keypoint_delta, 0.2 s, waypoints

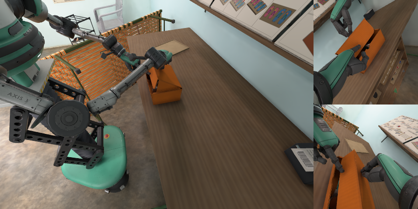R 6 414 623, 8 94 34, 20 -35 92, 0, tips 15 45 123, 24 49 125, 6 48 124, -10 41 61, -21 40 55. L -140 497 675, 17 98 -8, -92 19 35, 0, tips 38 -83 86, 27 -143 98, 5 -41 64, -10 -38 58, -21 -37 55. Base. Camera 1369, -3 75 66, 100 4 0

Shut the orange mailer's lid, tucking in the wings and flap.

R495505499499501500499501500t501512495i498494497m499496498r500500500l501500501 L504501500493500502493501502t500500500i498494493m500500500r500499500l500500500 B500500500
